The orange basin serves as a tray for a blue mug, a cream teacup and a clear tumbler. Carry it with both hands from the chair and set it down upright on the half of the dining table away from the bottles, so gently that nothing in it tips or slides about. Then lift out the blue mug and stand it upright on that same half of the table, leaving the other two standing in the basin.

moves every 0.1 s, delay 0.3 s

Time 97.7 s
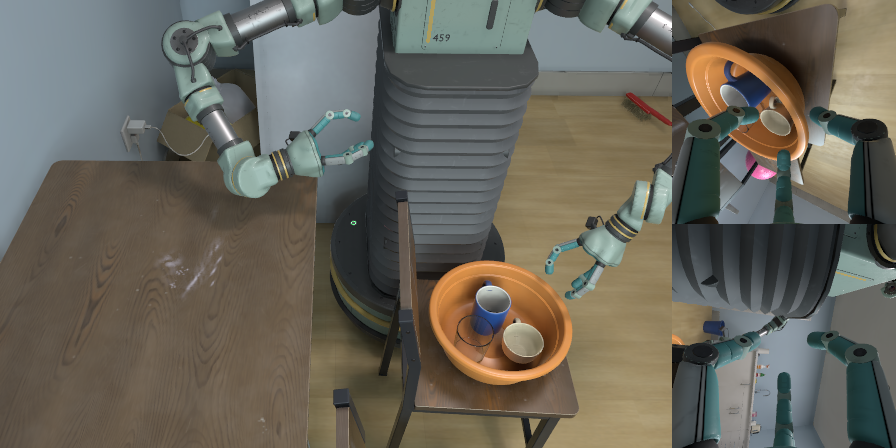C546 R517676481592485535496405469060t500462646i533519647m467519647e432645510 L629745443452586482581551529065t500541646i535480647m465480647e695644486

R549515489463468503500e560491431
R546513487463468503500e562482436
R544511484464469503500e564477442
R541509481465469503500e566473448
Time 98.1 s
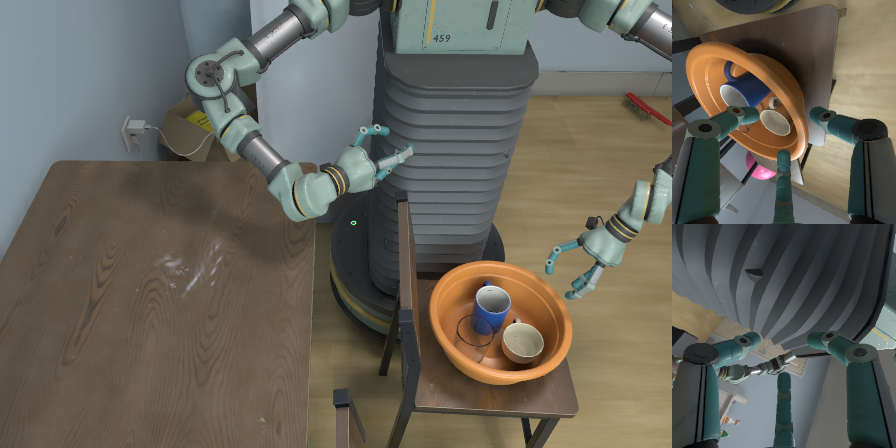C546 R535683480573509568504400509060t500462646i533519647m467519647e447648485 L630746443452586482581551529065t500541646i535480647m465480647e695644486

R539507479466470503500e566470455
R538505478466471504500e566470462
R536502477467472504500
R535500477469473504500
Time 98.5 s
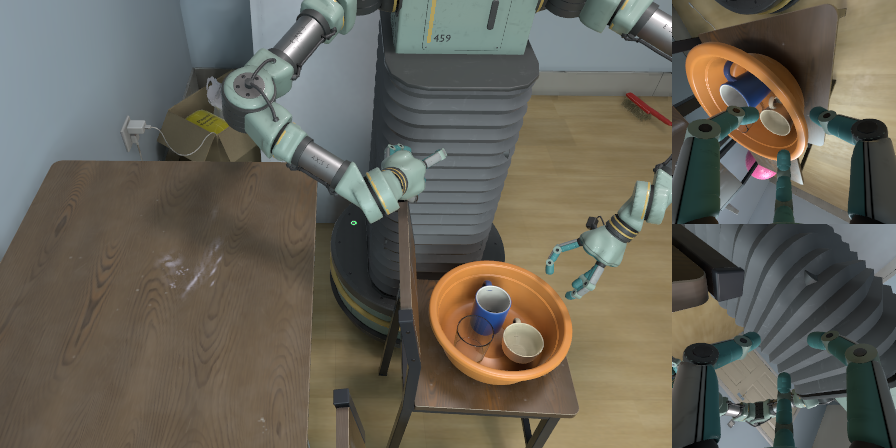C546 R548688475545541579497412547060t500462646i533519647m467519647e467642466 L630746443452586482581551529065t500541646i535480647m465480647e695644486

R533498477471474503500
R531496478473476503500
R529494479475478503500e552472490
R527492480477480503500
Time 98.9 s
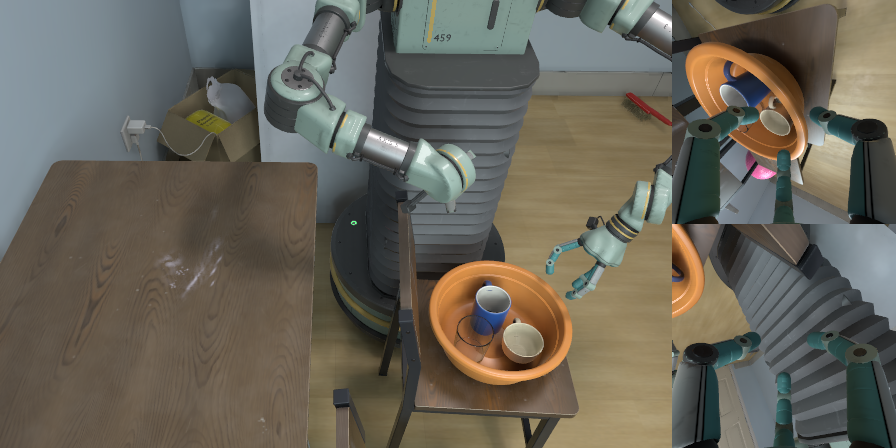C546 R560691467517570569480434572060t500462646i533519647m467519647e487632455 L630746443452586482581551529065t500541646i535480647m465480647e695644486

R525492482479482503500
R523491484482484503500
R520492487484486503500
R517492489487488503500e530487501
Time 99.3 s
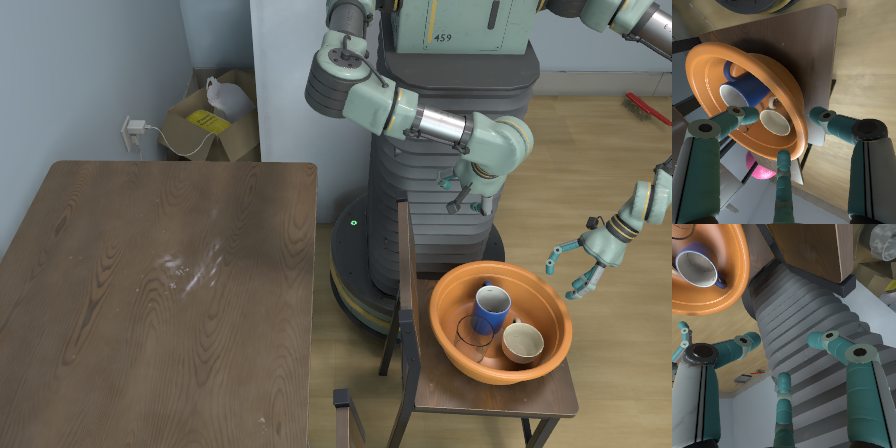C546 R569690459499588548462455581060t500462646i533519647m467519647e504622450 L630746443452586482581552529065t500541646i535480647m465480647e695644486

R513493492489491502500e523492501
R510494494492493501500e518495501
R506496497494495501500
R503498499
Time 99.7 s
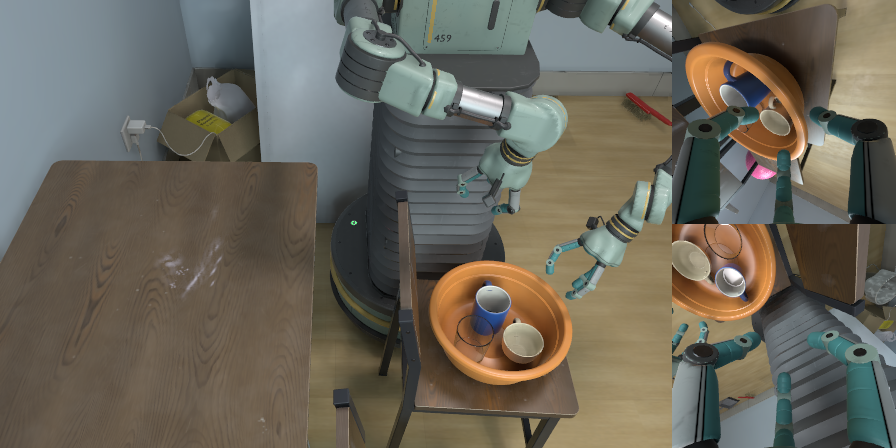C546 R576688453488595530450469581060t500462646i533519647m467519647e516614450 L630746443452586482581551529065t500541646i535480647m465480647e695644486

hold
hold
hold
hold
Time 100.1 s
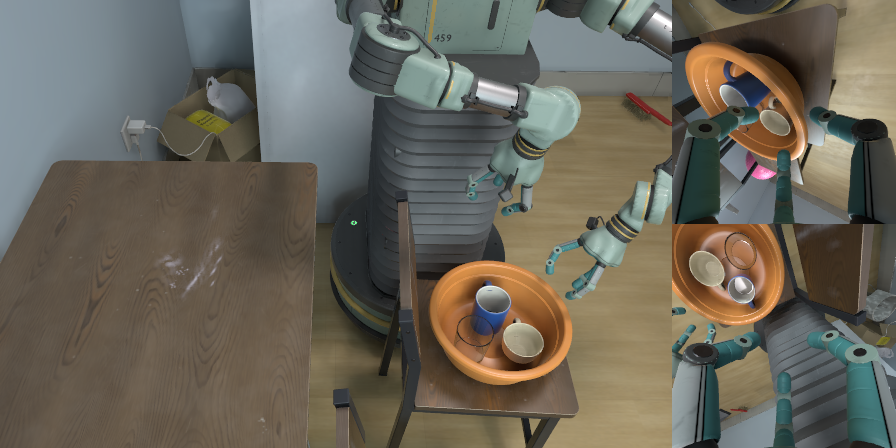C546 R579687451485597522445474579060t500462646i533519647m467519647e520612450 L630746443452586482581551529065t500541646i535480647m465480647e695644486

hold
R498498502
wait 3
R498508502 L497501501
R497519503 L496503500
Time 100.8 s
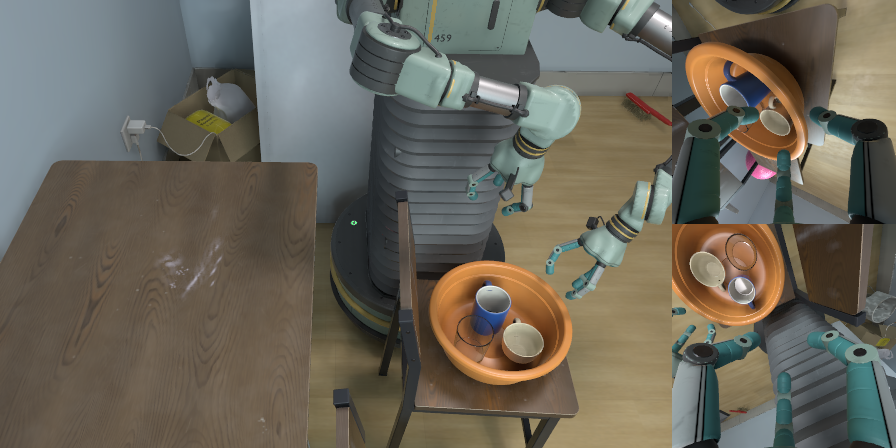C546 R579687451485597521445474579060t500462646i533519647m467519647e520612450 L630746443452586482581551529065t500541646i535480647m465480647e695644486

R496532504 L493506500
R495540505 L492508500
R494544506 L490511500
R494546506500500499500 L490513499
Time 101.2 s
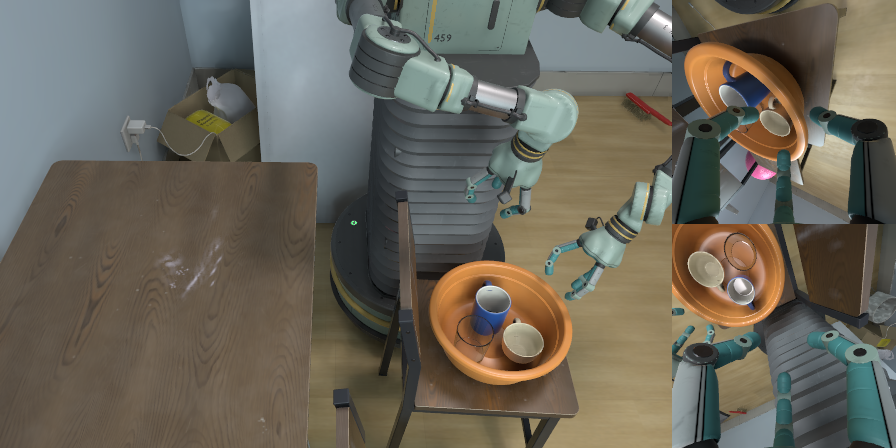C546 R578690451485597521445474579060t500462646i533519647m467519647e520613450 L629746443452586482581551529065t500541646i535480647m465480647e695645486

R494546507 L490514498
R494546506 L489515498
R494546506 L490516499
R495547506 L490516499
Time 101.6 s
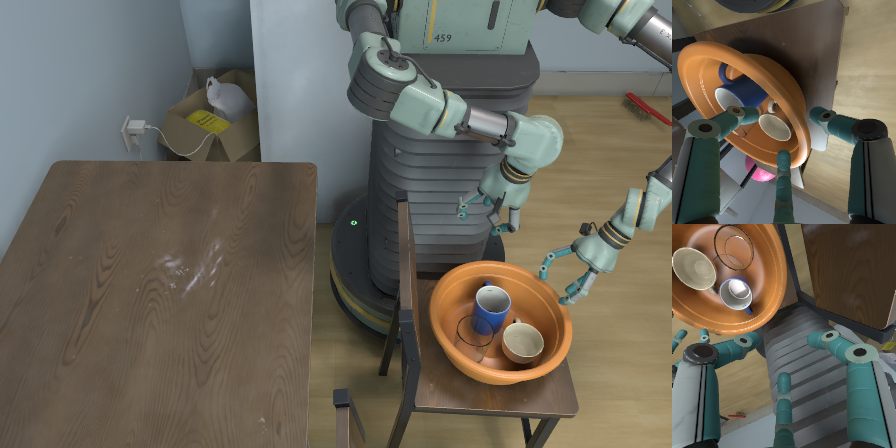C546 R577704453485597521445474579060t500462646i533519647m467519647e520623450 L627751442452586482581551529065t500541646i535480647m465480647e692648484

R495547506 L491515499
R495547507 L491514498
R495546506 L492513499
R494546507 L494511499
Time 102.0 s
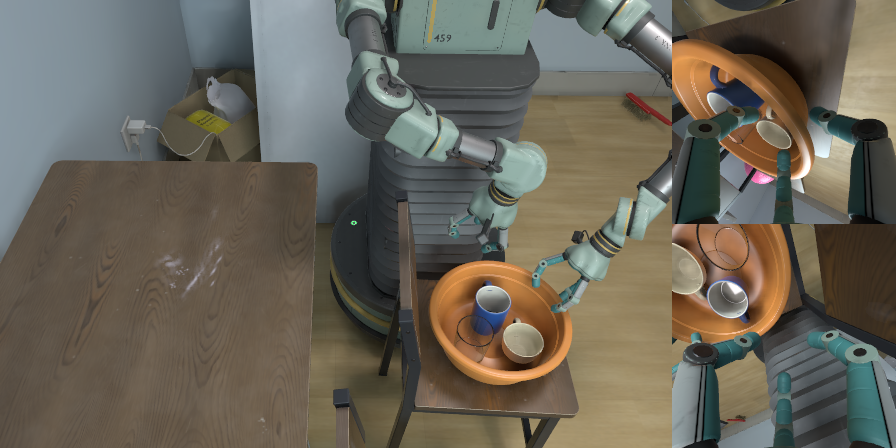C546 R575720454485597522445474579060t500462646i533519647m467519647e520634450 L624756441452586483581551529065t500541646i535480647m465480647e689652482

R494546506 L495510500
R494546507 L496509500
R494545508 L496508501
R494544509 L496508501
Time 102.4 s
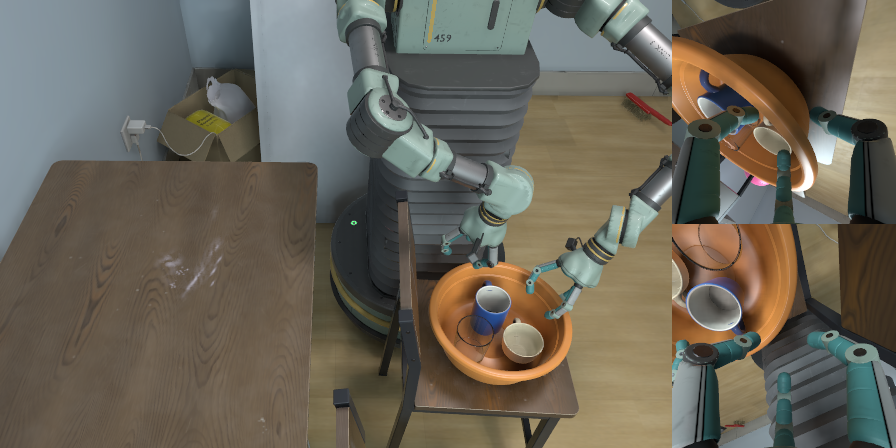C546 R574735456485597522445474579060t500462646i533519647m467519647e520644452 L622761440452586483581552529065t500541646i535480647m465480647e686656480

R494538509 L497508501
R495532507 L498508501
R496526505 L498507501
R496522505 L499506501
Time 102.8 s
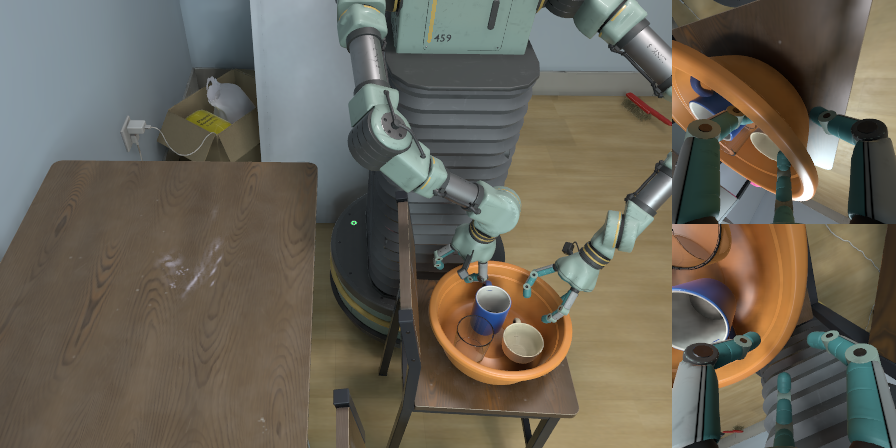C546 R572750458485597522445474579060t500462646i533519647m467519647e522655456 L621764440452586482581551529065t500541646i535480647m465480647e684659480

R497515504
L499501501
hold
Rt500503501i496497500m504497500 Lt500496500i496502500m504502500
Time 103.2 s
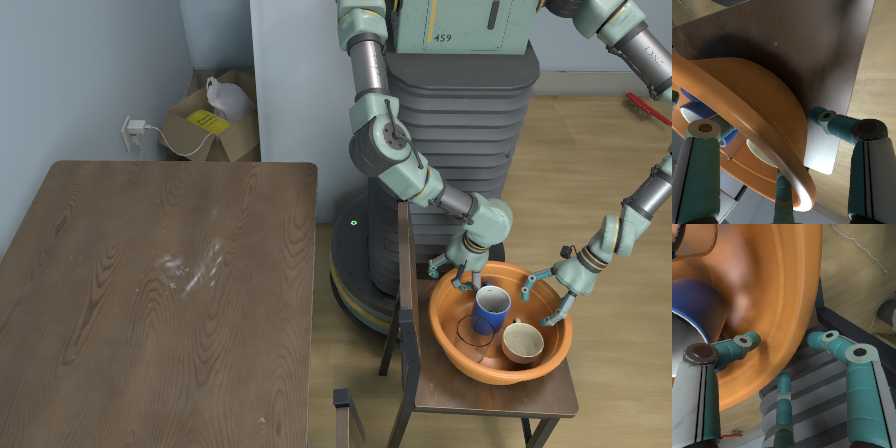C546 R571759460485597522445474579060t500462646i533519647m467519647e522662459 L621767440452586482581552529065t500541646i535480647m465480647e682661480

Rt500504501i495497500m505497500 Lt500495500m504503500
Rt500505500 Li496503500m504503500
Rt500506500i495497500m505497500 Lt500495500i496503500m504503500
Rt500506500i495497500m505497500 Lt500495500i496503500m504502500
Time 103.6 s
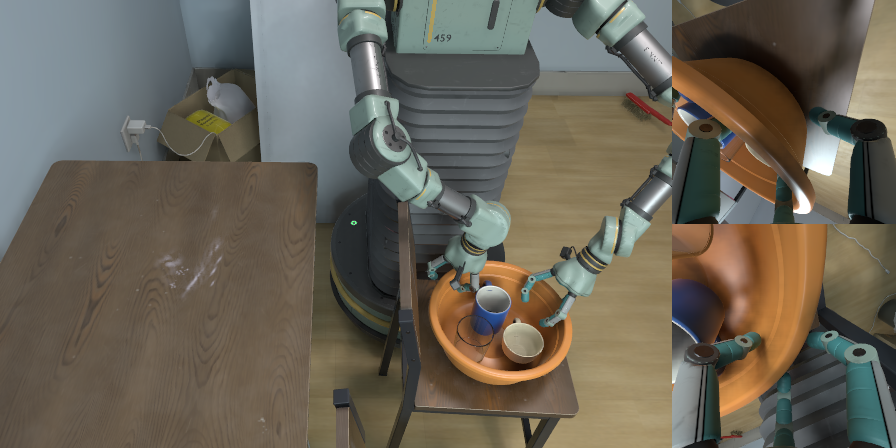C546 R571761460486597521445474579057t500463647i531518647m469518647e523663459 L621768440452586482581551529062t500539646i534480647m467480647e682662480

Rt500505500i495497500m505497500 Lt500495500i495502500m504502500
Rt500501500i495497500m505497500 Lt500495500i495502500m504502500
Ri495497500m505497500 Lt500495500i495502500m504502500
Ri495497500m505497500 Lt500495500i496503500m504502500
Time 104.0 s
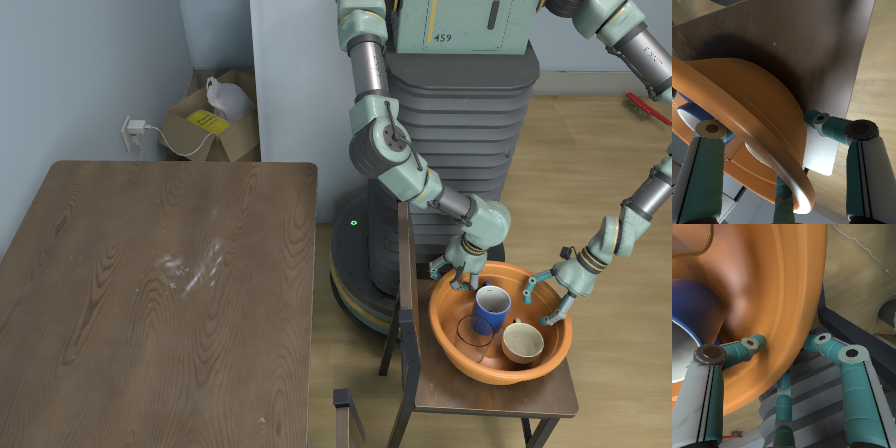C546 R571761460486597521445474579044t500469647i526515647m474515647e523663459 L621768440452586482581551529050t500533646i529484647m471484647e682662480

Ri495497500m505497500 Lt500495500i496503500m504502500
Ri495497500m505497500 Lt500495500i496503500m504502500
Ri495497500m505497500 Lt500495500i496502500m504503500
Ri495497500m505497500 Lt500495500i495502500m504503500
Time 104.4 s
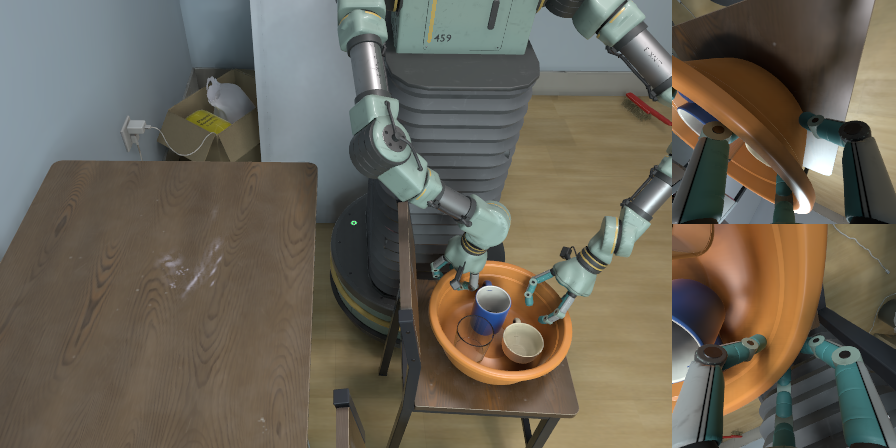C546 R571761460486597521445474579035t500469647i520512647m480512647e523663459 L621768440452586482581552529039t500527646i524486647m476486647e682662480

Ri495497500m505497500 Lt500495500i495502500m504503500
Ri495497500m505497500 Lt500495500i496503500m505502500
Ri495497500m505497500 Lt500495500i496503500m505502500
Ri495497499m505497499 Lt500500501i496503500m505502500
